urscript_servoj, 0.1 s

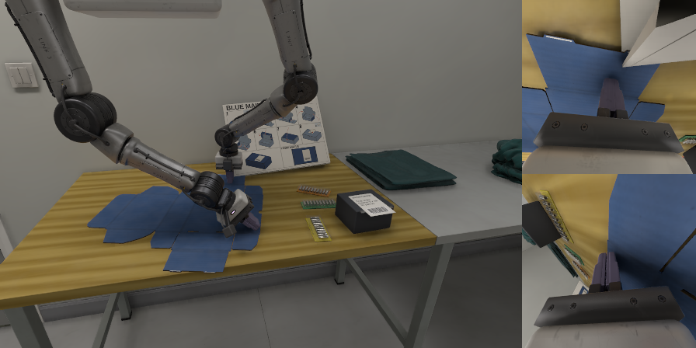R joints -1 -5 -80 55 30 -17 -127, 69 210 19, -5 71 -71, 2 -71 -71, 0. L joints -22 27 -103 75 -31 -58 -72, -252 164 19, -3 1 -100, 21 98 0, 0. Torso joints 648. Base. Camera 771 117 480, -91 15 -40, 16 99 -1
servoj([-0.0146, -0.0804, -1.4043, 0.9573, 0.5197, -0.3047, -2.2248]) # right
rq_move(255) # right
servoj([-0.3802, 0.4709, -1.7977, 1.3130, -0.5340, -1.0095, -1.2491]) # left
rq_move(255) # left
set_torso([0.648])
set_base([0.000, 0.000, 0.0000])

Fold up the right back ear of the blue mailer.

servoj([-0.0121, -0.0821, -1.4084, 0.9535, 0.5260, -0.3032, -2.2260]) # right
rq_move(241) # right
servoj([-0.3804, 0.4678, -1.7974, 1.3048, -0.5382, -1.0044, -1.2443]) # left
set_base([0.000, 0.000, 0.0002])
